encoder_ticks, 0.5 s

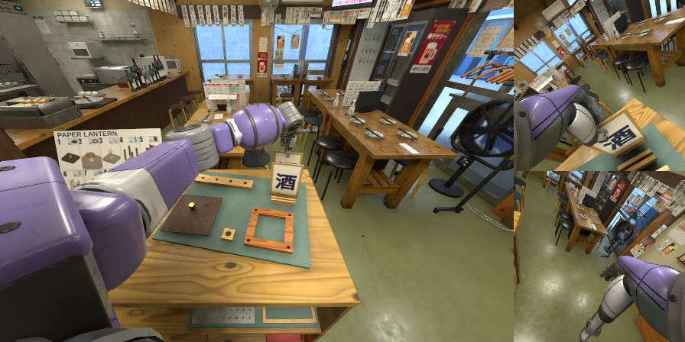R joints 84 88 -37 121 -97 82 -148, 421 -361 354, 0 0 -100, 100 0 0, 96, tips 15 -12 123, 21 106 124, 4 106 125, -13 107 122. L joints 96 41 -72 63 45 -66 55, 688 353 185, 6 3 -100, -87 -49 -6, 14, tips 15 -32 124, 24 -62 125, 6 -61 125, -10 -40 66. Torso joints 473. Base. Head 40 37. Camera 132 56 556, 61 51 -60, 65 -76 0
3008,3052,1627,3425,946,2978,369,96,15,-12,123,21,106,124,4,106,125,-13,107,122,3145,2518,1232,2759,2555,1292,2669,14,15,-32,124,24,-62,125,6,-61,125,-10,-40,66,473,0,0,2048,2505,2471

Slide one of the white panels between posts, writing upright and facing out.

3008,3052,1627,3424,946,2978,369,96,15,-12,123,21,106,124,4,106,125,-13,107,122,3144,2517,1232,2757,2554,1294,2669,2,15,-38,124,24,-54,126,7,-54,125,-10,-40,66,473,0,0,2048,2506,2470
